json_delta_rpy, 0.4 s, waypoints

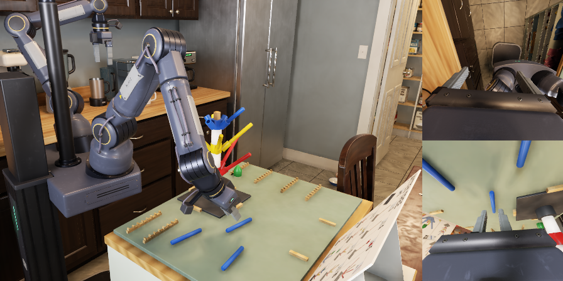R 203 -596 70, 57 -2 -82, 3 100 0, 25. L 250 250 408, 0 0 -100, 0 -100 0, 110. Base. Camera -404 -1168 580, 64 70 -33, 74 -67 2

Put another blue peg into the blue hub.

{"right": {"position": {"x": 0.9, "y": 1.5, "z": -41.3}, "rotation": {"roll": 0.1, "pitch": 0.1, "yaw": 0.3}}, "left": {"position": {"x": -0.1, "y": 0.1, "z": 0.0}}, "base": {"forward": -0.1, "left": 0.0, "turn_left": 0.0}}
